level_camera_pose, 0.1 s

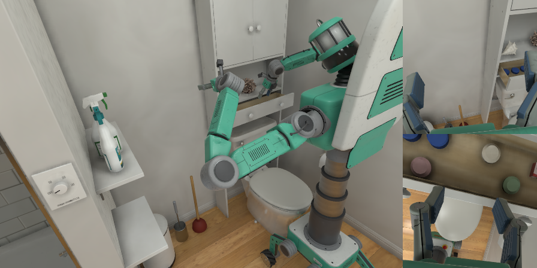R 367 503 1424, -23 90 37, 85 0 53, 65. L 23 264 1011, -29 16 94, 93 -18 32, 116. Base. Camera 1602, -5 46 88, 99 11 0
R592626606477590537585500553065 L506566503471516594593482532116 B500500500

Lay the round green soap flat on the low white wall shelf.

R599626617484595526586501551065 L506566503470516594593482532116
